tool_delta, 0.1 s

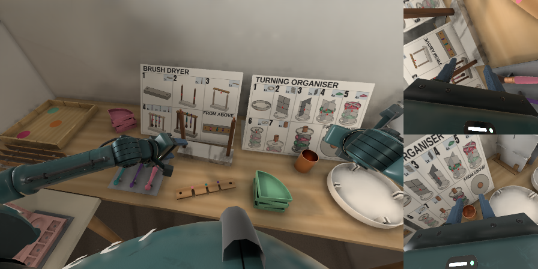R 405 364 342, 45 57 68, 83 2 -56, 37. L -86 471 386, 46 66 59, -68 69 -24, 64. Base. Head 10 46. Camera 576, 0 72 70, 100 0 0

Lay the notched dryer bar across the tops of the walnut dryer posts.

R500500500 L508501497499508483500 E499499
